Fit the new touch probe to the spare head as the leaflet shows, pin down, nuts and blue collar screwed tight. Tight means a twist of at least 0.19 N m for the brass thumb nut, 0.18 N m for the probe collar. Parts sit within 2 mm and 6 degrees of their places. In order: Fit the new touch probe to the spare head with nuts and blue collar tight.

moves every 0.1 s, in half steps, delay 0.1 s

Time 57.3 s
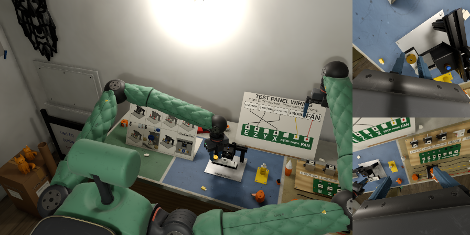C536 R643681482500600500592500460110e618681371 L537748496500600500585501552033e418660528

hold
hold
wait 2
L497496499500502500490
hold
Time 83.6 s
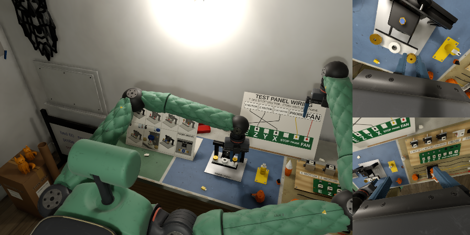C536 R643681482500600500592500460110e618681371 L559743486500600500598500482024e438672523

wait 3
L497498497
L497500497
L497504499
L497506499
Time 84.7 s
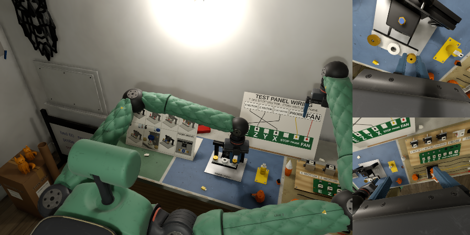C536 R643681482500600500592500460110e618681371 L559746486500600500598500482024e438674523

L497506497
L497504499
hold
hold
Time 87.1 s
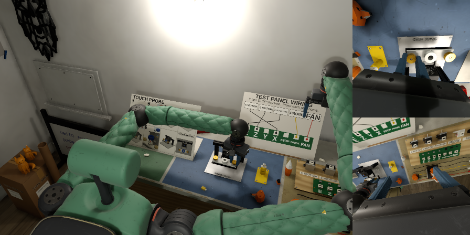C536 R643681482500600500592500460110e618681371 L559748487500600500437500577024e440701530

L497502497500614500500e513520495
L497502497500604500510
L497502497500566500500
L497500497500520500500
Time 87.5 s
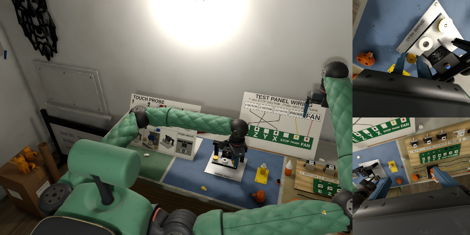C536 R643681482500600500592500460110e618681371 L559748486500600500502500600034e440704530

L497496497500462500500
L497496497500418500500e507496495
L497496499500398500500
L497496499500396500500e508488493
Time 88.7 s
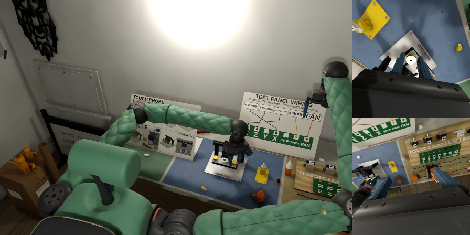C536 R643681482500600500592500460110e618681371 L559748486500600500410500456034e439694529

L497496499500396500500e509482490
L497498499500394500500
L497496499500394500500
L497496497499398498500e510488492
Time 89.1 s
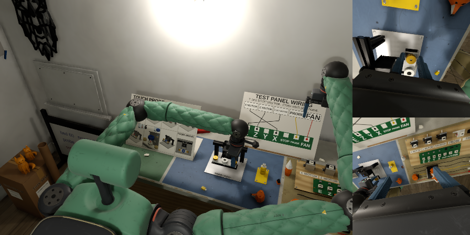C536 R643681482500600500592500460110e618681371 L559748486500600500467500406034e439690528

L497496497499394498500
L497496499500396500500e510480488
L497496499500396500500
L497496499500398500500e510480488
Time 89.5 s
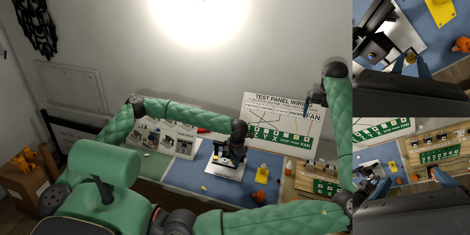C536 R643681482500600500592500460110e618681371 L559748486500600500534500406034e439685527

L497496499500396500500
L497496499500394500500e511476485
L497498499500396500500
L497496499500396500500e511476483
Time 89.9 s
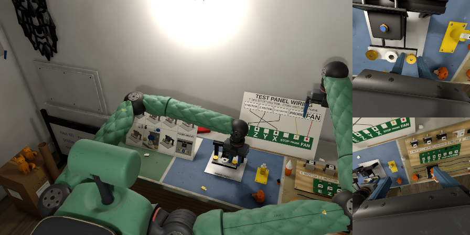C536 R643681482500600500592500460110e618681371 L559748486500600500594500466034e439676524

L497498499500396500500
L497496499499394498500e512472481
L497496499502394499500
L497494497500404500484
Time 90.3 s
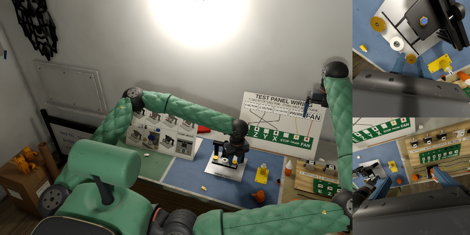C536 R643681482500600500592500460110e618681371 L559748487500600500591500541034e439668521

L497496497500438500500
hold
hold
hold
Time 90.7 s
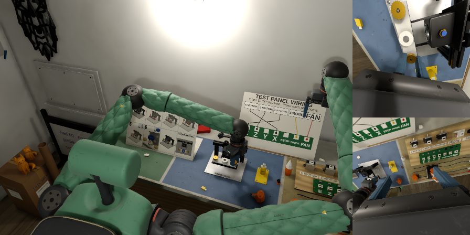C536 R643681482500600500592500460110e618681371 L559748486500600500577500564024e439666519

hold
L497498497500502500490
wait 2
L497498497500546500500e513526506
L497498497500592500500
L497498499500612500500e511554517
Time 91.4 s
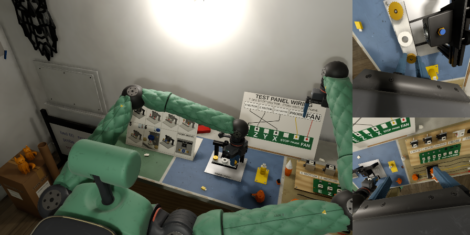C536 R643681482500600500592500460110e618681371 L559748486500600500589500546023e439669521

L497498499500614500500
L497498499500612500500e512554515
L497498499500612500500
L497498499498610501500e512550510
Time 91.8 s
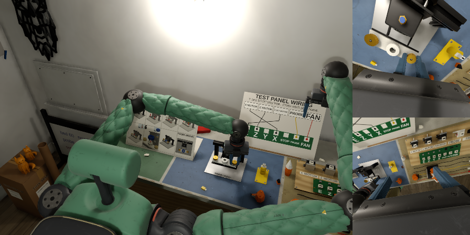C536 R643681482500600500592500460110e618681371 L559748486500600501594500465023e438678525

L497498499498612501500
L499498498500614500500e514548508
L499498498500612500500
L499498498500610500500e514540503
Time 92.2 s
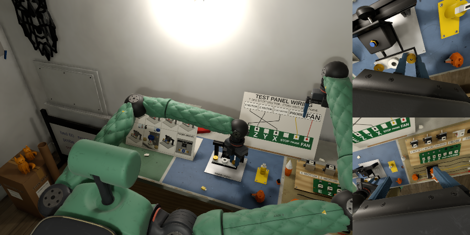C536 R643681482500600500592500460110e618681371 L558748487500600500546500411023e438683527

L499498498500612500500
L499498496500612500500e513536501
L499498496500612500500
L499498496500612500500e515536501
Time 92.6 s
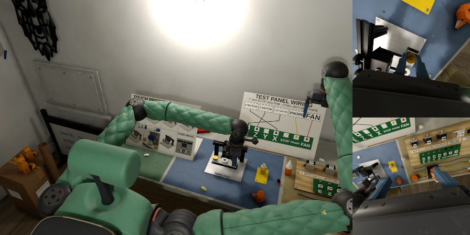C536 R643681482500600500592500460110e618681371 L558748487500600500457500410023e439691529

L499498496500612500500
L499498496500612500500e515532499
L499498496498612501500
L498498494498612501500e514530497
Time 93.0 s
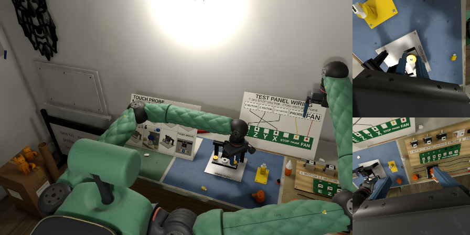C536 R643681482500600500592500460110e618681371 L559748487500600500404500471023e439696530

L498498494500612500500
L498498494500612500500e512528498
L496498495498612501500
L496498495498612501500e515520494
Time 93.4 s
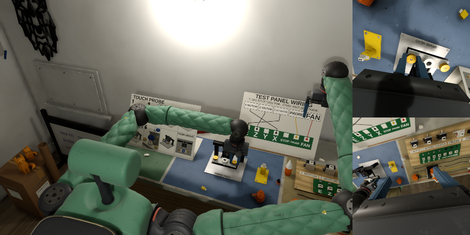C536 R643681482500600500592500460110e618681371 L559748487500600500414500551023e440700530

L496498495500612500500
L496498495500610500500
L496498495500604500510e515520494
L496498495500568500500
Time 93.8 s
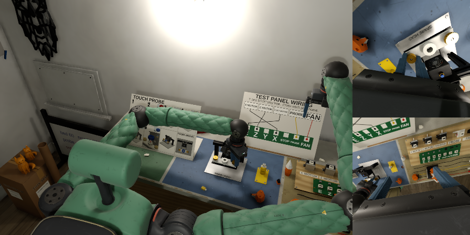C536 R643681482500600500592500460110e618681371 L559748487500600500470500595023e440703530

L497498497500522500500
L498496501498462501500
L498496501498418501500
L497498499500398500500e511494494
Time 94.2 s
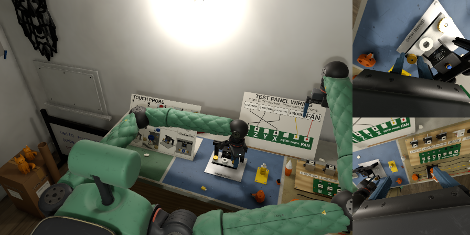C536 R643681482500600500592500460110e618681371 L559748486500600499478501598033e440703530

L497498499502394499500
L497496497500394500500e508486493
L497498497500396500500
L497496499500396500500
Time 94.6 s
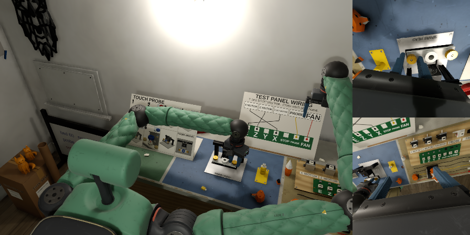C536 R643681482500600500592500460110e618681371 L559749486500600500416500554033e440699530

L497494499500396500500e511494494
L496496500500394500500
L497496499500396500500e510488492
L497498499500394500500
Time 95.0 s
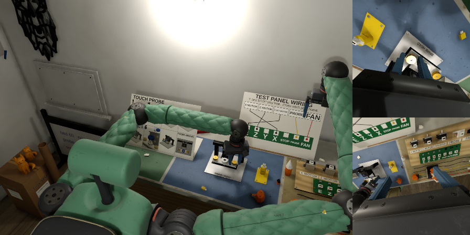C536 R643681482500600500592500460110e618681371 L559748486500600500401500489033e439697530

L497496499500396500500e510488492
L497496499500394500500
L497496499500394500500e509482490
L497498499500394500500
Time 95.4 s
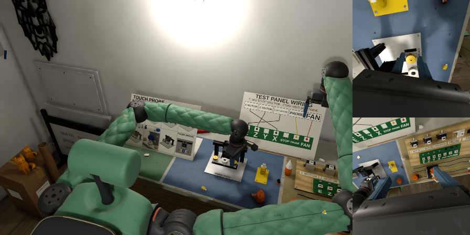C536 R643681482500600500592500460110e618681371 L559748486500600500437500422033e439693529

L497496499500396500500
L497498497500394500500e511484489
L497498499500396500500
L497494499500396500500e510480488
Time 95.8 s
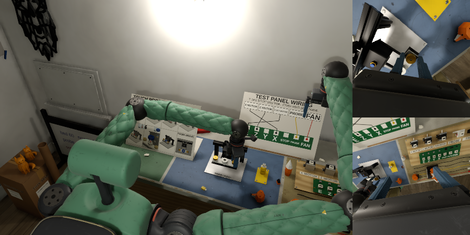C536 R643681482500600500592500460110e618681371 L559749486499600500521500402033e439685527

L497496499500396500500
L497496499500394500500e510480488
L497496499499396498500
L497496499502396499500e511472483
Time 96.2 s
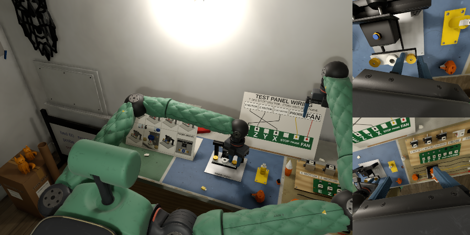C536 R643681482500600500592500460110e618681371 L559748486500600500584500445033e438679526

L497496499502396499500
L497496497500396500500e513476482
L497496499499394498500
L497496499500396500500e514474480
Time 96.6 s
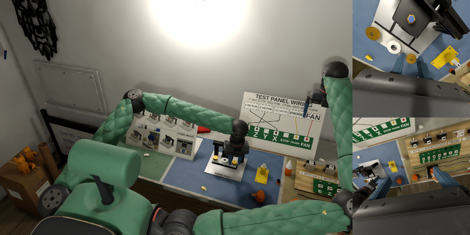C536 R643681482500600500592500460110e618681371 L559748486500600500599500510033e439673523

L497498497500402500484
L497496499500440500500
hold
hold
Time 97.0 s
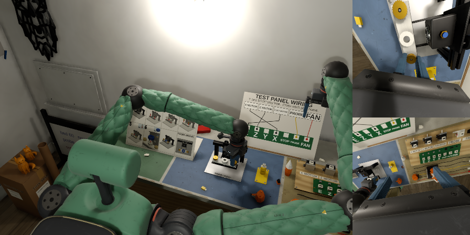C536 R643681482500600500592500460110e618681371 L559748487500600500572500569024e439666520

hold
L497496497
L497496497500500500490
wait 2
L497496497500544500500e512526504
L497496497500586500500
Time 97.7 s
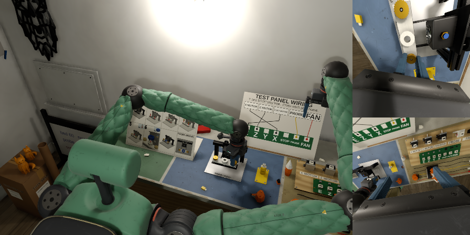C536 R643681482500600500592500460110e618681371 L559748487500600500580500560023e439667520

L497496497500604500500e511552517
L497496497500608500500
L497496497500606500500e511548513
L497496497498604501500
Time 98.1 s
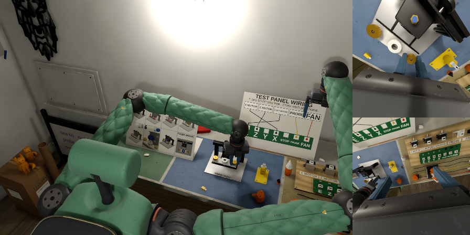C536 R643681482500600500592500460110e618681371 L559748487500600501600500497023e439673523

L497496497498606501500e512550510
L497496497498608501500
L497496497498606501500e514546508
L497496497498608501500
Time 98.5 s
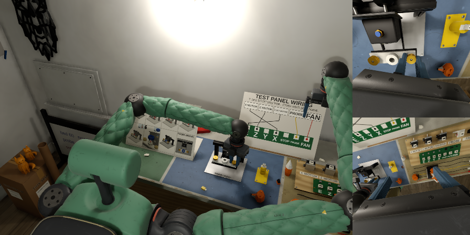C536 R643681482500600500592500460110e618681371 L559748487500600500562500421023e438683527

L497496497500606500500e514538503
L499496496500606500500
L499496496500604500500e515536501
L499496496500604500500
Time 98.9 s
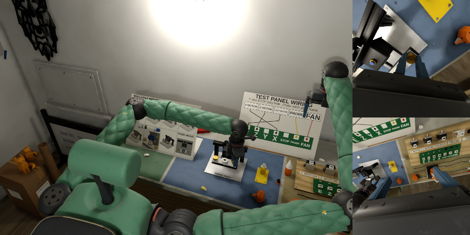C536 R643681482500600500592500460110e618681371 L559748487500600500490500401023e439689528

L499496496500608500500e515536501
L499496496500606500500
L499496496500606500500e513532499
L499496496500604500500
